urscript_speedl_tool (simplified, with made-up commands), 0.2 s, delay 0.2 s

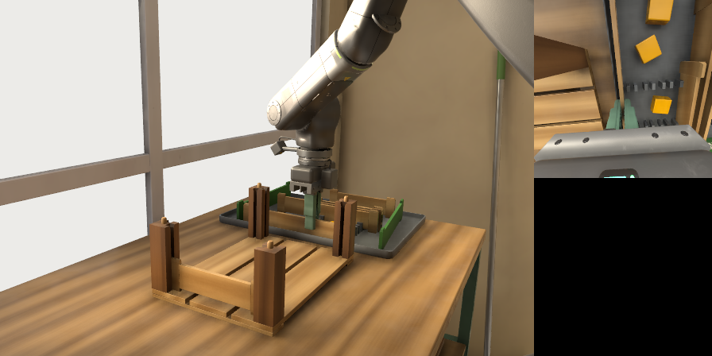R 97 291 900, 0 100 -1, 53 0 85, 5. Base. Camera 331, 0 22 98, 100 -2 0

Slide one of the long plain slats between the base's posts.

speedl(in_tool([0.007, -0.015, -0.177, 0.00, 0.00, 0.11]), a=5)
rq_move(255)
set_base([0.000, 0.000, 0.00])
